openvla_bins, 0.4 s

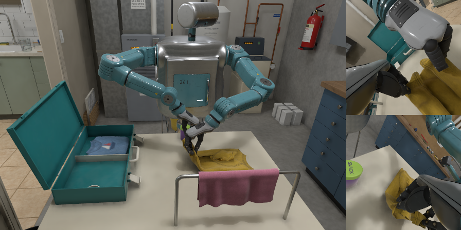R 76 101 1070, -7 92 38, 100 7 1, 0, tips 13 38 125, 21 47 125, 4 50 125. L 85 148 972, -8 93 37, 98 0 19, 1, tips 14 -36 126, 21 -52 126, 4 -52 126. Base. Camera 1477, 1 -89 -45

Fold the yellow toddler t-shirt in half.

163 113 123 128 125 133 1 128 128 128 128 128 128 128 128 128 163 114 124 127 125 133 0 128 128 128 128 128 128 128 128 128 128 128 128
